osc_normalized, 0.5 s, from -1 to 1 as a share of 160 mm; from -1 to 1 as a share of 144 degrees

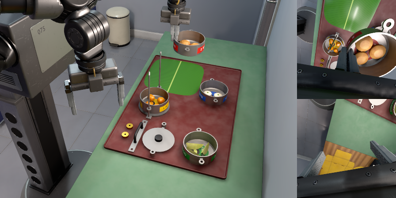R 440 -241 361, 0 0 -100, 76 65 0, 110. L 459 307 288, 0 1 -100, 98 20 0, 3. Base. Camera 789 -718 867, -30 70 -64, 92 40 1

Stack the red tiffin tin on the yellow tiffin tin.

[0.000, 0.000, 0.000, 0.000, 0.000, 0.000, -1.00, -0.414, -0.567, 0.178, -0.001, 0.003, -0.023, 0.99, 0.000, 0.000, 0.000]
